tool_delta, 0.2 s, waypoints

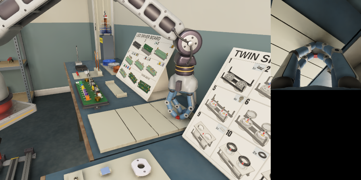R 164 313 568, 3 100 3, 84 -1 -54, 0, tips 18 -7 146, 18 6 146, -18 11 146, -18 -14 146. Base. Camera 339, 0 37 93, 100 0 0

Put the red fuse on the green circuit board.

R500500501t500501499i500497498m500496498r500504498
